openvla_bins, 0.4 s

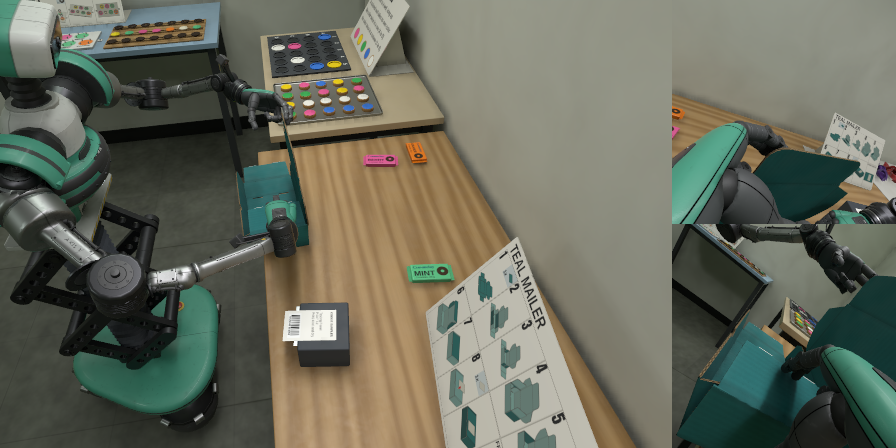R -158 5 1175, -6 34 94, -16 -93 33, 93, tips 15 -7 124, 24 101 126, 6 101 125, -10 40 66, -21 39 59. L -174 -272 1181, 23 87 -44, -97 24 -5, 70, tips 15 -4 124, 24 -89 125, 6 -90 125, -10 -40 66, -22 -39 59. Base. Camera 1706, -3 -71 -70

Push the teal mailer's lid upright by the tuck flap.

121 131 124 113 142 157 255 128 127 128 128 131 127 128 128 128 128 128 128 128 128 128 128 128 128 128 128 128 186 128 128 128 127 128 128 128 128 128 128 128 128 128 128 128 128 128 128
